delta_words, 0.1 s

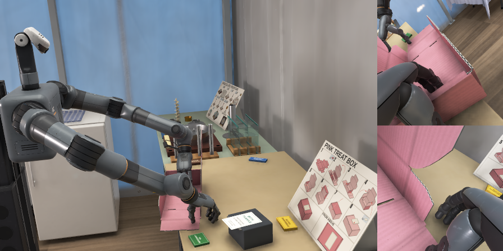R -1 760 1384, -9 97 22, 92 0 40, 48, tips 17 14 124, 26 79 125, 6 79 125, -15 79 121. L -73 761 1707, 1 100 6, 0 -6 100, 71, tips 17 -4 124, 27 -87 125, 6 -94 124, -16 -90 121. Base. Camera 1562, -2 28 96, 100 6 0

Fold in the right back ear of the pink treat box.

R right 2 down 1 away 1 tipaway 0t500500499i500500500m500500500r500500500 L left 2 down 13 away 6 tipaway 2 tipleft 1 close 3t500499500i500495499m500510501r500499500 B500500500
